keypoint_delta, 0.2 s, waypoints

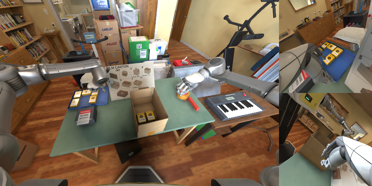R 273 434 418, -30 95 -3, -91 -30 -30, 10, tips 16 37 134, 25 63 135, 6 64 135, -11 64 131. L -307 503 513, 6 97 24, 98 -2 -19, 42, tips 12 -11 134, 17 -91 135, 7 -47 80, -11 -43 72. Base. Head 0 46. Camera 1466, 0 72 70, 100 0 0

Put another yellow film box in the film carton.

R500500500504501502496499499t500500500i500500500m500501500r500500500 L447524518493501515482500494t500500500i500500500m500500500r500500500 B500500500
